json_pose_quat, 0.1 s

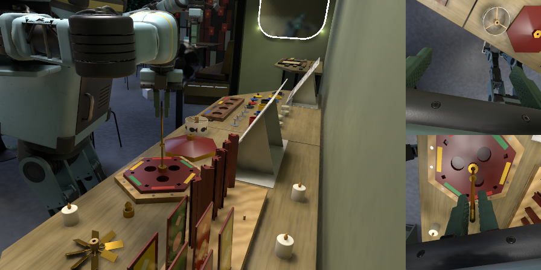R 321 -141 219, 0 -1 -100, 99 13 0, 14. L 362 363 390, 0 0 -100, 0 -100 0, 110. Base. Camera 484 -916 468, -5 93 -37, 100 7 4
{"right": {"position": [0.321, -0.141, 0.219], "rotation": [0.001, 0.659, 0.752, -0.002], "gripper": 0.014}, "left": {"position": [0.362, 0.363, 0.390], "rotation": [0.001, -1.000, 0.000, 0.000], "gripper": 0.110}, "base": [0.000, 0.000, 0.000]}

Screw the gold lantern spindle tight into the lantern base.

{"right": {"rotation": [0.002, 0.453, 0.891, -0.002]}}
